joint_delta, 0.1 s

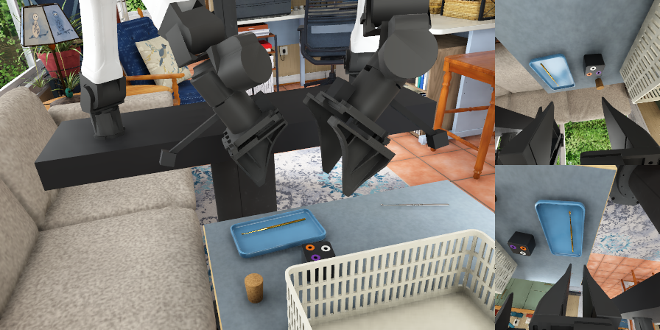R joints 38 19 114 23 68 -48, 349 -30 847, 5 52 -85, -100 1 -6, 18. L joints 21 28 96 37 54 -65, 442 76 878, 3 -65 -76, 100 -2 5, 75. Camera 907 -135 1163, -88 14 -46, 20 98 -8

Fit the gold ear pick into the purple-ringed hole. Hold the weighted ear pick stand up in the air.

R505561473476483477500 L484587448479445433500
